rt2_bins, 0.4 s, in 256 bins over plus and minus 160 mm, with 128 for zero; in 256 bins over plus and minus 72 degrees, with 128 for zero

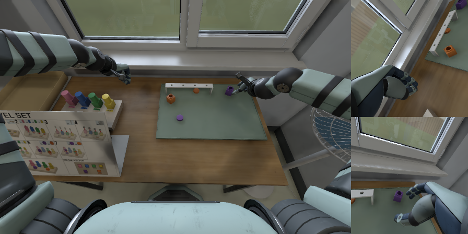R 588 -290 913, 33 37 -87, 74 -67 0, 50, tips 13 8 105, 20 71 106, 6 71 106, -8 34 56. L 599 219 949, -1 1 -100, -96 29 1, 0, tips 13 -35 103, 20 -42 105, 5 -41 105, -9 -35 50. Base. Head 0 57. Camera 125 0 1398, 54 0 -84, 0 -100 0

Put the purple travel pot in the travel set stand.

0 148 123 120 117 136 133 96 128 128 128 128 128 128 128 128 128 128 128 128 131 108 120 128 128 121 220 127 139 130 130 117 130 128 116 130 128 129 130 128 128 128 128 128
